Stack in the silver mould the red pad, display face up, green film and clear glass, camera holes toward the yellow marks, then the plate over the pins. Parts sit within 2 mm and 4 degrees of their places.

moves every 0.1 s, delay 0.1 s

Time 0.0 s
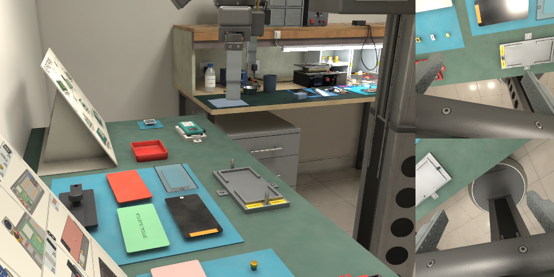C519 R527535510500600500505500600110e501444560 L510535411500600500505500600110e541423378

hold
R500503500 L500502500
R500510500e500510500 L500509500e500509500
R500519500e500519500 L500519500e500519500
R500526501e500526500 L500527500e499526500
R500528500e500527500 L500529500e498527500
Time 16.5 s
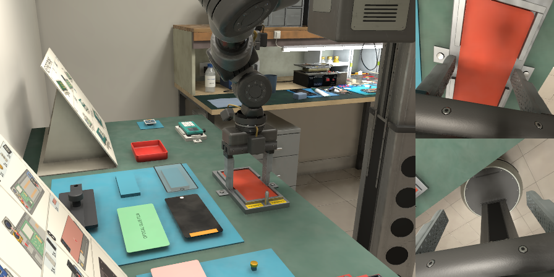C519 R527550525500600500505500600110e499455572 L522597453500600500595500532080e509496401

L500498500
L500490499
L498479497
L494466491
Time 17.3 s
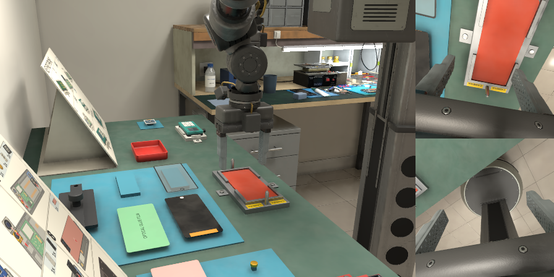C519 R527550525500600500505500600110e499455572 L516580443500600500595500532080e515481390

L471489452500499500500
L470494451
L470498452
L471500454
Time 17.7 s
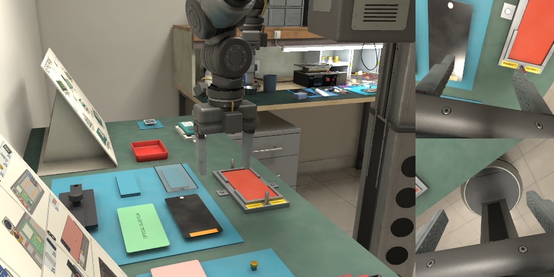C519 R527550525500600500505500600110e499455572 L505577424501600500594499533080e528477378

L474501458
L480502466
L486502476e504497497
L493501488
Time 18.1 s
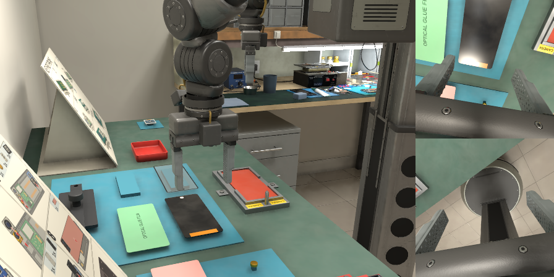C519 R527550525500600500505500600110e499455572 L497578411501600500594499533080e533476374

hold
hold
hold
L498505506500499500500
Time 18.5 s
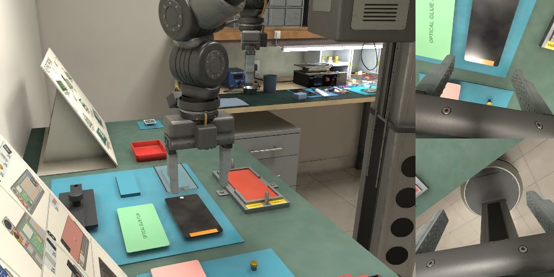C519 R527550525500600500505500600110e499455572 L496578410500600500594500533080e533476374

L495510513
L492518521
L491524525
L492529523
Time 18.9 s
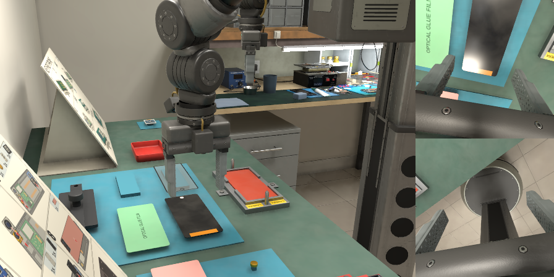C519 R527550525500600500505500600110e499455572 L494584416500600500594500534080e526479379

L495529517
L497526509
L499522504
L500517502
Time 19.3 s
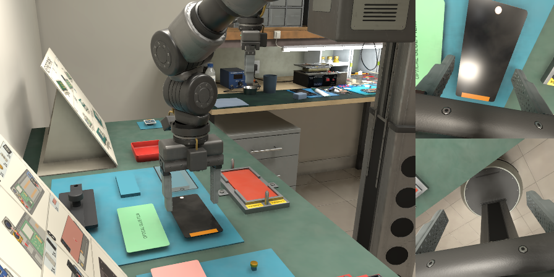C519 R527550525500600500505500600110e499455572 L492594421501600500594499534080e521486384

L500512501
hold
hold
L500500500
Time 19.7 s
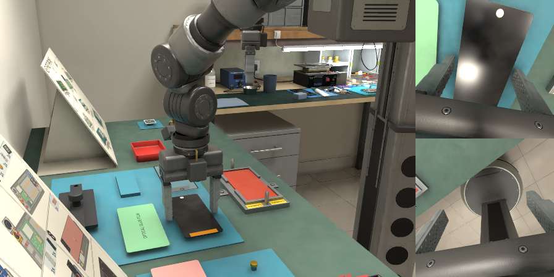C519 R527550525500600500505500600110e499455572 L492598421500600500594500534080e521488385

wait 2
L500500500500500500460
L500500500500500500460
L501500500500500500460
L501500500500500500460
L500500500500500500490
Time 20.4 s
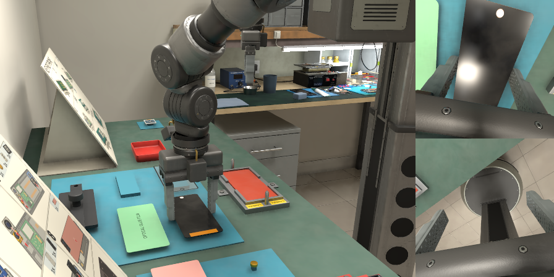C519 R527550525500600500505500600110e499455572 L492598421500600500594500534071e521488385

L500500500500500500490
L500498500500500500490
L500495501
L500491501500501501500e499493500
L501487501500504501500
L501484501500510500500
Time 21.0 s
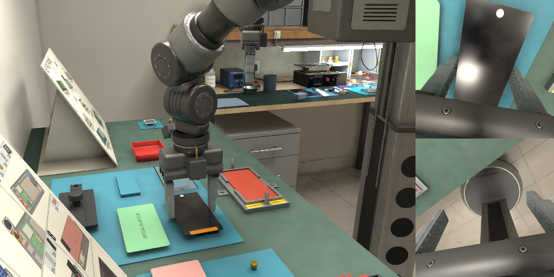C519 R527550525500600500505500600110e499455572 L492596421500600500594500533071e521485384

L502481502500517500500
L504479505500526500500
L508478508500534501500
L512481512500541501500
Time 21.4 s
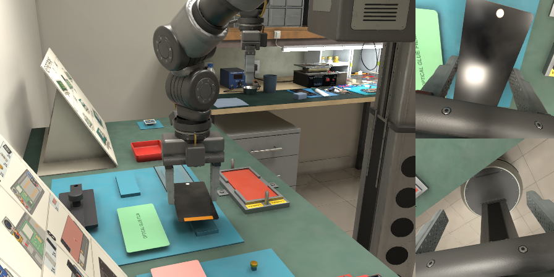C519 R527550525500600500505500600110e499455572 L493588422499600500600501508071e522481383

L515486516500545501500e502496498
L518492519500547500500
L519497521501548500500
L519499521501549500500
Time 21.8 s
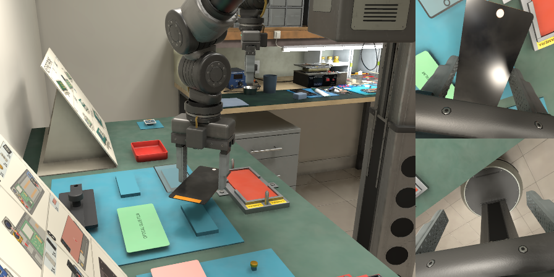C519 R527550525500600500505500600110e499455572 L499584428499600501588502452071e522480383

L519500521501549500500
L519500521501548500500
L520500521501548499500e489500510
L520500521501548499500e488500510
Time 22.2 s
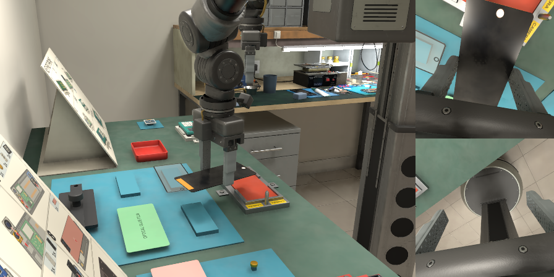C519 R527550525500600500505500600110e499455572 L506584436500600503541503409071e519481385

L520499520501547500500e487499513
L520500520502548499500
L520500520501548499500
L519501520501549499500
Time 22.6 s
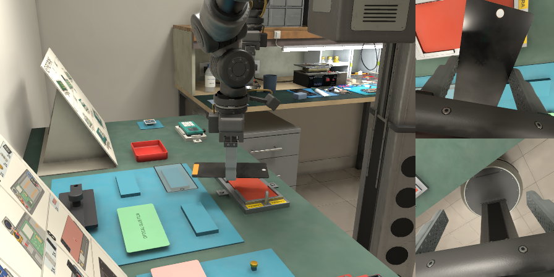C519 R527550525500600500505500600110e499455572 L513584444503600504480504402071e514481391

L519503519501548499500
L517506517501547499500e484507522
L514510513500544499500e487513518
L510513509500537499500e493519514
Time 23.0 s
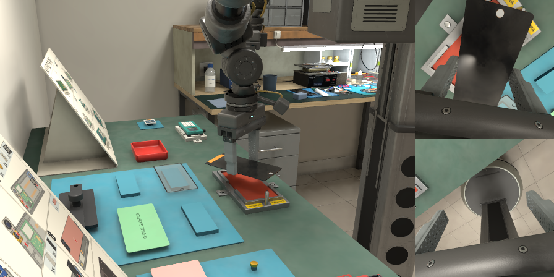C519 R527550525500600500505500600110e499455572 L520585451505600502426505433071e508484398

L506515506500530499500e498522508
L504514503500521500500e498515506
L502512502500513500500e499512505
L501510501500507500500e500509503
